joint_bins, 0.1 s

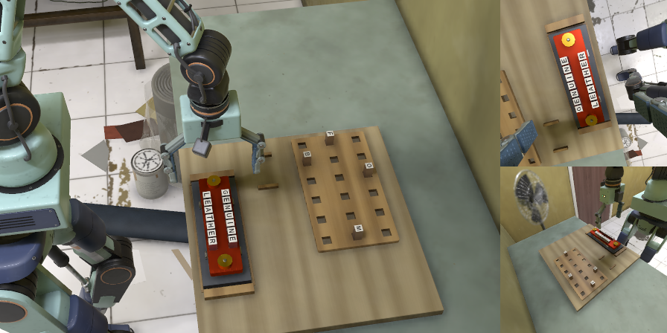R joints -29 14 -40 131 14 39 69, 370 -48 176, 0 0 -100, -100 1 0, 138. Torso joints 409. Base. Camera 324 -823 1162, 9 62 -78, 99 -15 0

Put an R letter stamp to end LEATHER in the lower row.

done
